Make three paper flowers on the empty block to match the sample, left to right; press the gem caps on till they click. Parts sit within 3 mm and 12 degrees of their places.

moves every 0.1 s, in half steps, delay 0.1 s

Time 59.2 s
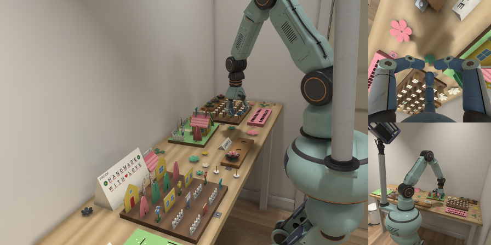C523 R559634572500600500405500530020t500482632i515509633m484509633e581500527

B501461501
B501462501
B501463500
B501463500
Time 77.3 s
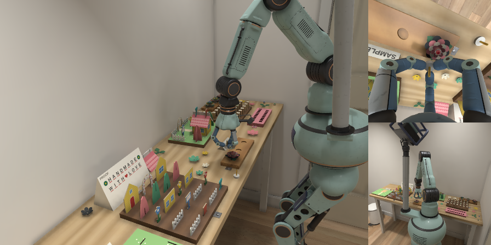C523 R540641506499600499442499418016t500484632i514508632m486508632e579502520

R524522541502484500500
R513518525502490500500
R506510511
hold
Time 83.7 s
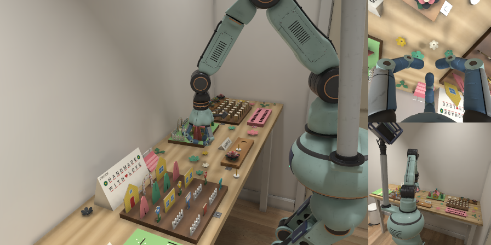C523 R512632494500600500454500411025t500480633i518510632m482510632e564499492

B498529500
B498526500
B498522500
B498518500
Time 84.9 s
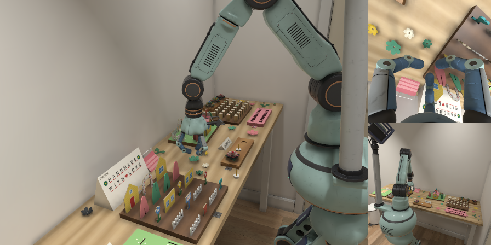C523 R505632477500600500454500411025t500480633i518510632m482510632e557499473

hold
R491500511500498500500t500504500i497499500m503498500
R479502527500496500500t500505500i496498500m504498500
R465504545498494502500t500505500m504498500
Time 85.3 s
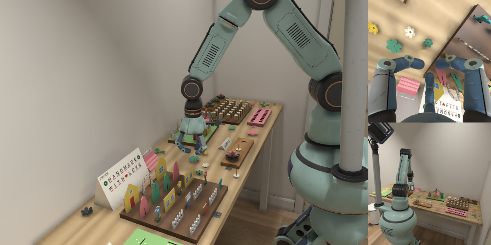C523 R504632479500600500455500411022t500482633i517510632m484510632e556499474

R453506560499490504500t500504500i496498500m504497500
R443512574499488504500t500504500i496498500m504497500
R436518581499488504500t500504500i496498500m504497500
R432522585499488504500t500504500i496497500m504498500
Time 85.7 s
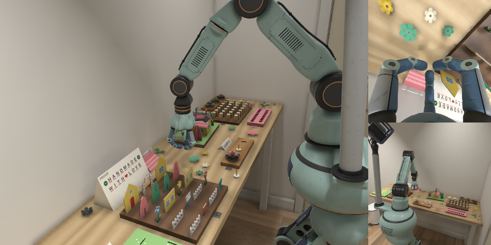C523 R493634493498600498462498408011t500487633i512507632m488507633e552504480

R432524585499486504500t500500499i499499500m501500500
R432524585499486504500t500503498i496497497m505498497
R434522583499488506500t500501500i498499499m502499499
R442520578501488506500t500504498i495497496m505497496
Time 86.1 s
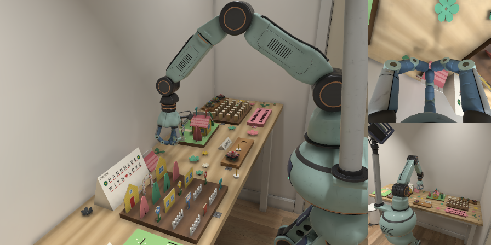C523 R479639512496600496471495404004t500490631i509505631m492505631e543517490

R448516567501490504500t500506497i492496495m507495495
R462510549501492504500t500501500i499500500m501499500
R476506531
R488502514500498502500t500498502i502501503m498501502
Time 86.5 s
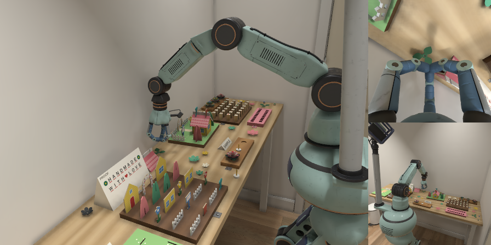C523 R469642525493600495478494403000t500492631i507504631m493504631e538529498

hold
hold
R500500500
R498502500
R494512499
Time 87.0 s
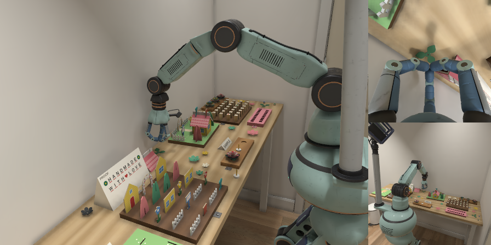C523 R468642526493600495479494402003t500490633i508505633m492504632e538531499

R490522497
R488534498
R488542498
R492542499
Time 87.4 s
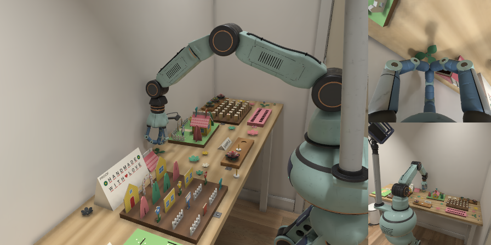C523 R466647525493600495479494402003t500490633i508505633m492504632e536535499

R496538501
R500528500
R500518500
hold
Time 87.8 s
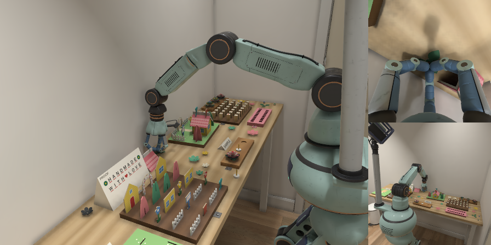C523 R465655525493600495479494402003t500490633i508505633m492504632e534541500

R500504500
hold
hold
hold
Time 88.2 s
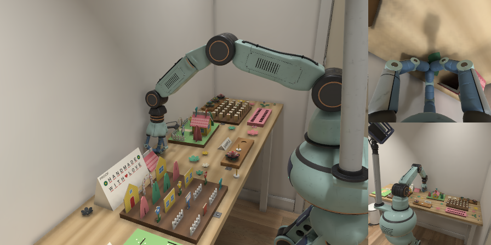C523 R465656525493600495479494402003t500490633i508505633m492504632e533542500

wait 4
R500502498
R504504498
R510504497
R514502496
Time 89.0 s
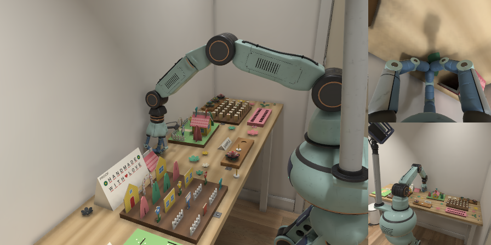C523 R465656525493600495479494402003t500491632i508505633m492504632e533542500

R515502494
R515502494
R513502494
R513502494
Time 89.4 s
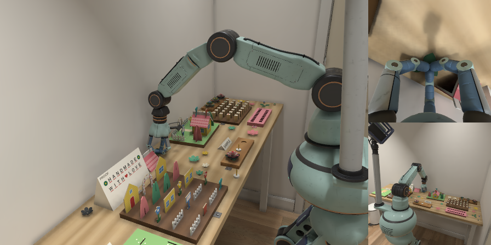C523 R468656524493600495479494402002t500491632i508505633m492504632e534539499

R515502494
R512502496
R506502499
Rt500499501
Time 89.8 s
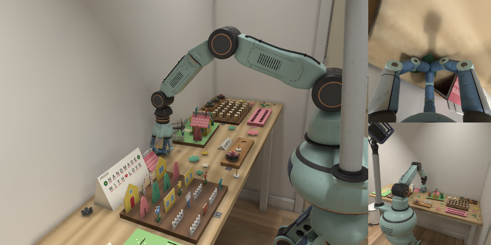C523 R471656523493600495479494402002t500491632i508505633m492504632e535537499

hold
Rm499501501
R500494500
R500486500t500498502
R500474500t500499501
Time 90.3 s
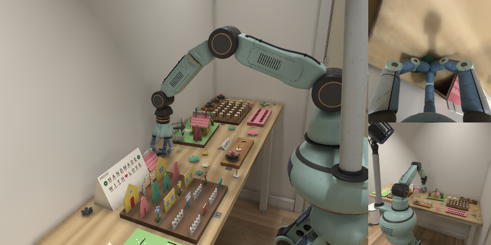C523 R471655523493600495479494402003t500490633i508505633m491505633e536536499

R500466500t500500499
R500464502t500501499
R500470500m501500500
R498478500
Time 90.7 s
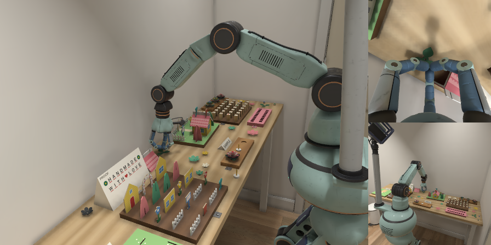C523 R471649523493600495479494402004t500490633i508505633m491505633e538531498

hold
hold
hold
R502496502502512498500t500491500i508505500m492504500
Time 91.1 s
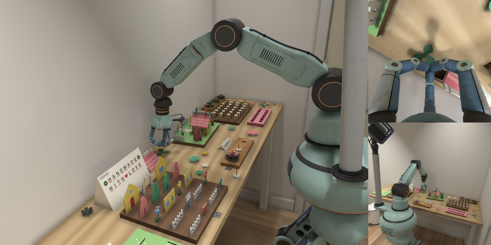C523 R471647523493600495479494402003t500491633i508505633m492505633e538530498

R502492502501526494500
R500490502501530492500
R500490502503530492500
R500496502505530493500
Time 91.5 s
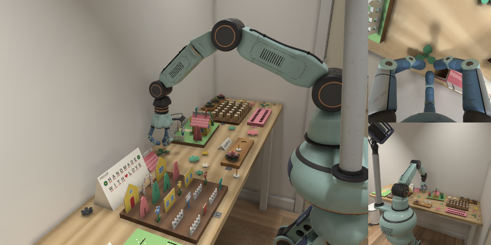C523 R471645523496600497464496407019t500482633i515509633m485509633e538530497

R502502502503528494500
R502504502501516496500
hold
hold
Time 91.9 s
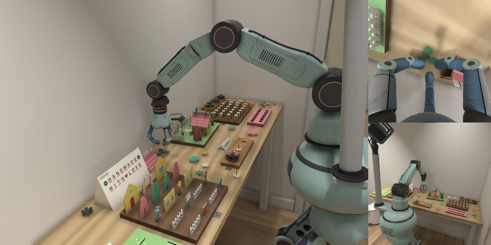C523 R472645524500600500448500415021t500482632i516509633m484509633e537531497

R496508502500500500500
R493520507
R493534507
R495542505
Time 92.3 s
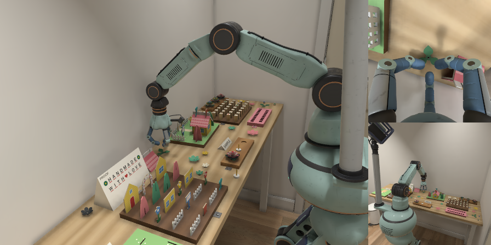C523 R471647524500600500447500415021t500482632i516509633m484509633e536534497

R498538502
R500530500
R500520500
R500514500t500506500i495497500m505497500
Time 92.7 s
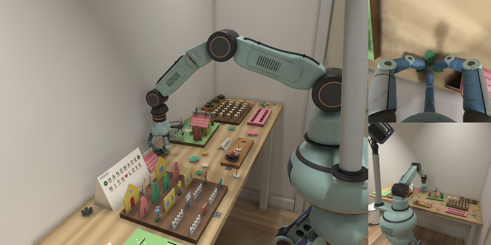C523 R470655525500600500447500415021t500482632i516509633m484509633e534539498

R500508500
R500504500
Rt500504500i495497499m505497499
Rt500504500i495497499m506497499
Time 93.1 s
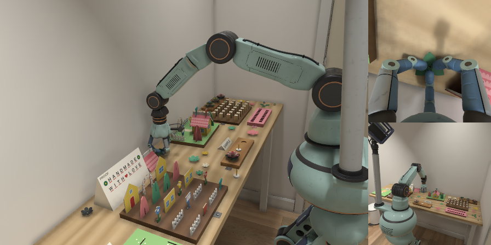C523 R470657525500600500447500415013t500486633i513507633m487507634e533540498

Rt500499500i494497499m506497499
Ri498499499m503498499
Rt500503498i496498497m504498497
Rt500504498m505498496
hold
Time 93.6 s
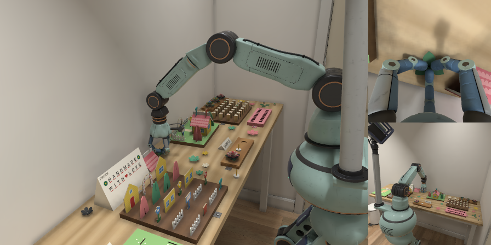C523 R470657525500600500447500415009t500487633i511506633m489506633e533540498

hold
R500504500m504497497
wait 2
R500494500
R502484500
R516476498500496500500
R533474494500492500500
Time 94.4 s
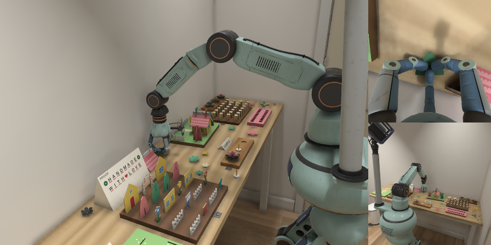C523 R470655525500600500447500415009t500488633i511506633m489506633e534539498

R553474491500486500500
R573472489500482500500
R585472487500482500500
R593472486500480498500
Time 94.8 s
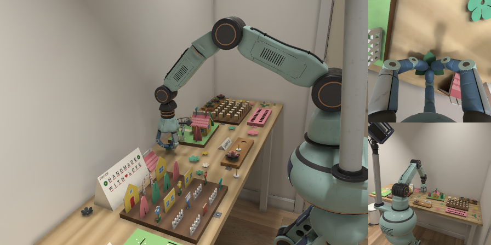C523 R482649523499600500456500410009t500488633i511506633m489506633e540527497

R597474485500478498500
R597478485500478498500
R597480483500478498500
R597482485500478498500
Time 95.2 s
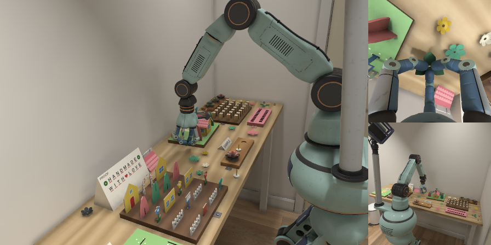C523 R502644520499600500471500404009t500488633i511506633m489506633e550512496

R597484485500478498500
R599488485500480498500
R597492483500480498500
R597494485500478498500
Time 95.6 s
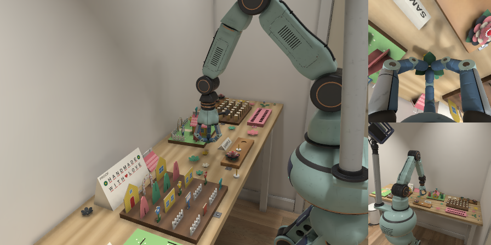C523 R524640516500600500487500401009t500488633i511506633m489506633e561502494

R585498487500480500500
R571502489500486500500
R551504491500490498500
R534502496500492498500
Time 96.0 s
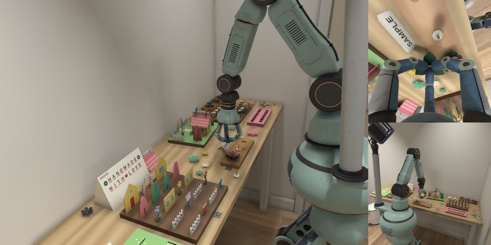C523 R542640513499600500501500400009t500488633i511506633m489506633e569496494

R518502498
hold
hold
hold
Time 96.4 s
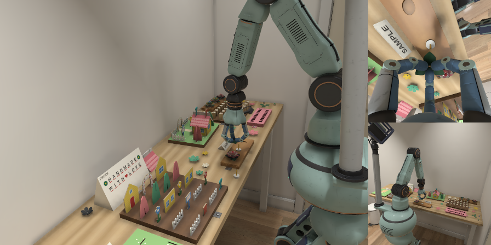C523 R547640512500600500504500400009t500488633i511506633m489506633e570495494

R511502507
R522506513
R526510515
R526514515
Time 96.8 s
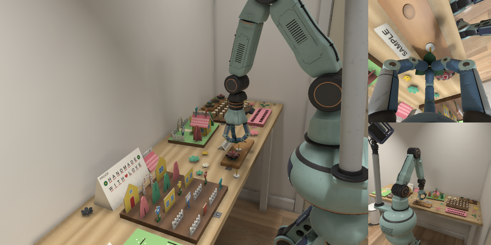C523 R549640514500600500504500400009t500488633i511506633m489506633e571495495

R517516510
R507518505
R500516500
R498514500
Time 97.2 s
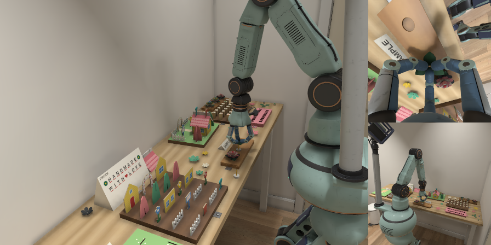C523 R553644516500600500504500400009t500488633i511506633m489506633e570497499

R500514500
R502516500
R500516500500498500500
R498516500
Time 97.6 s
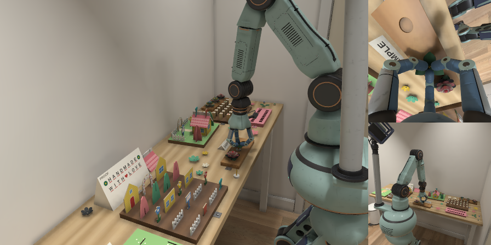C523 R553647516500600500504500400009t500488633i511506633m489506633e567500501

R500516500m504498497
R500514500t500503498i497498498m503499498
R500508500t500501499i499499499m501500499
Rt500499500i501501500m499500500
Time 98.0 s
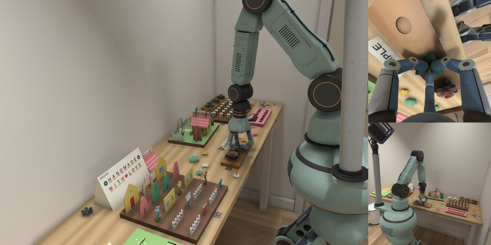C523 R553651516500600500505500400009t500488633i511506633m489506633e565503503

Rt500496500i503502500m497501500
Rt500495500i504502500m496502500
Rt500497500
hold
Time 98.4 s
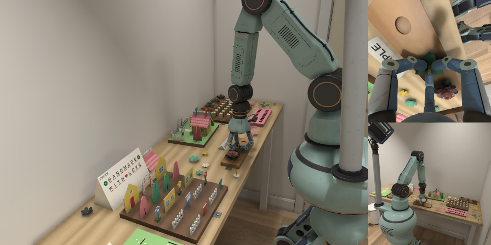C523 R553651516500600500505500400014t500484633i513507633m487507633e565503503

hold
hold
hold
R500490500i499500500
R500478500
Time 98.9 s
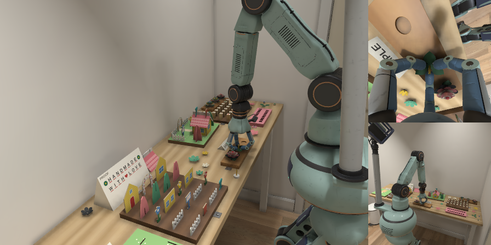C523 R553651516500600500505500400018t500483633i515508633m485508633e565503503

R500468502500502500500
R502464504500504500500t500494500i505503500m495503500
R511470519500510500500t500484500i514508500m487508500
R521482536500518500500
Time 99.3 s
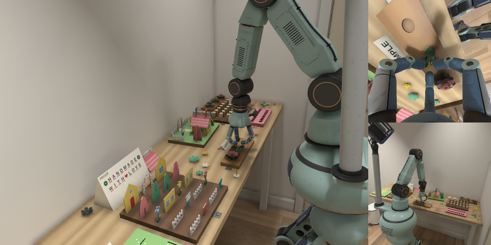C523 R553644517500600500503500400023t500480633i516509633m483510633e569498499

R529490553500526500500m491505500
R535494566500532498500t500497500
R540498574500534498500
R542502575500534500500
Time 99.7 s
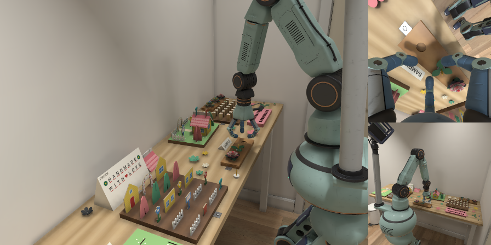C523 R560641529500600500482500402048t500468633i528516633m473516633e575497503

R542504573500534500500
R540504574502534500500
R540506572502536498500
R540508574502536498500
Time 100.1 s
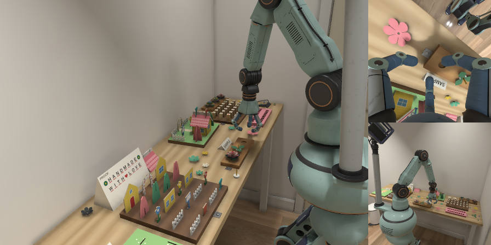C523 R569642545500600500457499410049t500468633i528516633m472516633e581499512

R537510570502532500500
R534508562502528500500
R526506545500522500500
R516506530500514500500
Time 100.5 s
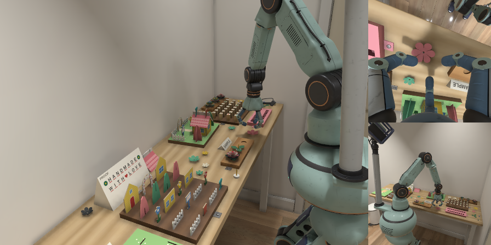C523 R577644559500600500437500423049t500468633i528516633m472516633e585503520

R508502515502508500500
hold
hold
hold
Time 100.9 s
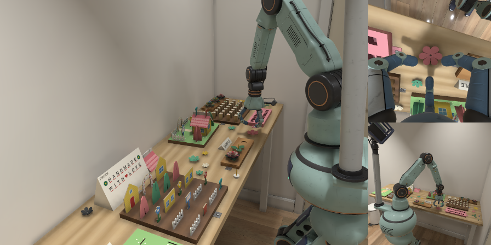C523 R579645562500600500433500426049t500468633i528516633m472516633e587505522

R500510498
R500522498
R500532498500502500500
R500536500
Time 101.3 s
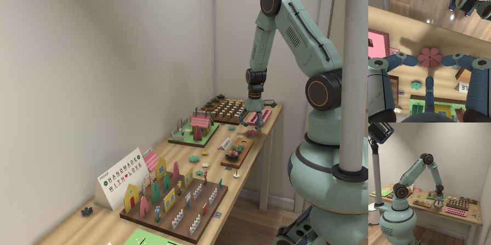C523 R579648562500600500433500426049t500468633i528516633m472516633e586506524

R500534498
R500526500
R500518500500500500500
R500512500t500506500i495497500m505497500
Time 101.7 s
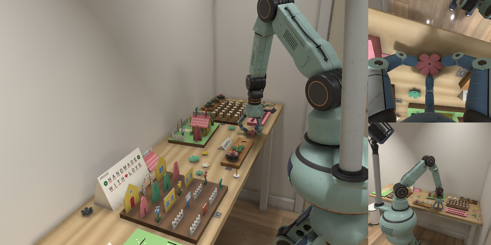C523 R579654562500600500432500426049t500468633i528516633m472516633e585511528

R500508500t500501500i499499499m501500499
Rt500502499i497498498m503499498
Rt500503499i499499499m501499499
Rt500505499i496498499m504498499
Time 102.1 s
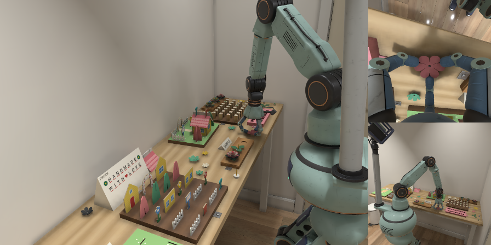C523 R579656562500600500432500427043t500470632i525514632m475515632e584512529

hold
hold
R500494500
R498484498
